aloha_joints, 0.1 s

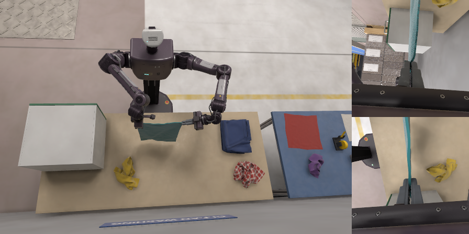R joints 145 6 -133 72 -73 64 57, 539 -75 1371, 0 9 -100, 100 -1 0, 3. L joints 122 59 -107 83 -54 67 -125, 542 197 1381, -1 -88 -47, 100 -1 0, 2. Torso joints 881. Base. Camera 952 -15 2686, -32 12 -94, 5 99 10
[2.122, 1.038, -1.868, 1.445, -0.949, 1.177, -2.181, 0.02, 2.527, 0.104, -2.325, 1.256, -1.277, 1.116, 0.986, 0.03, 0.881, 0.000, 0.000, 0.000]

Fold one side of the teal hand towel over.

[2.122, 1.038, -1.868, 1.446, -0.949, 1.177, -2.182, 0.00, 2.527, 0.105, -2.324, 1.257, -1.278, 1.116, 0.987, 0.00, 0.881, 0.000, 0.000, 0.000]
